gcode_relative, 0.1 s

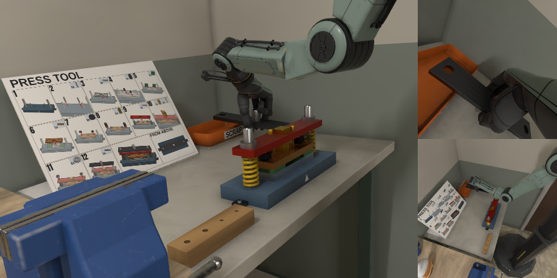R 656 240 43, 3 -3 -100, 77 -63 4, 27, tips 19 33 147, 31 81 149, 8 78 148, -13 51 68. Base. Camera -504 383 306, 97 0 -24, -2 -100 -8

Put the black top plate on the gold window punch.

G91 G1 X0.0 Y0.0 Z0.0 A0.0 B0.0 C0.0 S12.1
